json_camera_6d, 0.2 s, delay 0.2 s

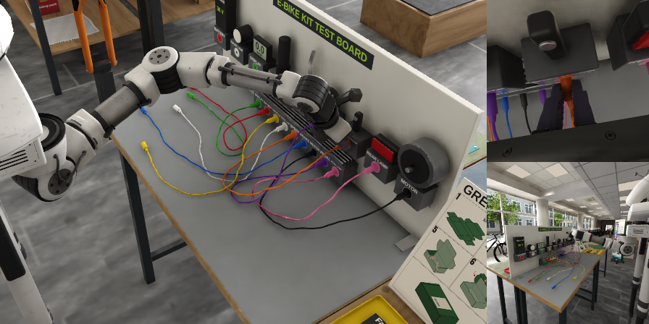R 242 -46 1347, 43 45 78, 55 56 -63, 13. Base. Camera 1036, 0 -75 -67
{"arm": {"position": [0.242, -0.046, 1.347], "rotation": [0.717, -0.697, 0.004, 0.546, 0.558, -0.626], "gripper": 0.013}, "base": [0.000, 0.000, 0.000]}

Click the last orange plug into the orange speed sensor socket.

{"arm": {"position": [0.241, -0.045, 1.347], "rotation": [0.722, -0.692, 0.015, 0.546, 0.556, -0.627], "gripper": 0.025}, "base": [0.000, 0.000, 0.000]}
